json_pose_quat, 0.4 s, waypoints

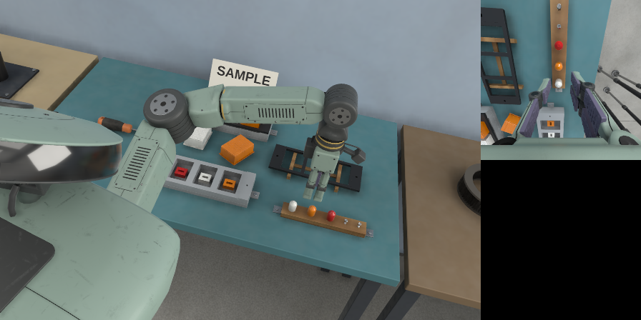R 680 -269 126, 0 0 -100, -98 -21 0, 36. Base. Camera -64 -344 894, 67 25 -70, 43 -90 10
{"arm": {"position": [0.680, -0.269, 0.126], "rotation": [0.000, 0.778, -0.628, 0.000], "gripper": 0.036}, "base": [0.000, 0.000, 0.000]}

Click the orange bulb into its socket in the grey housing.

{"arm": {"position": [0.689, -0.280, 0.040], "rotation": [0.001, 0.776, -0.631, 0.000]}}
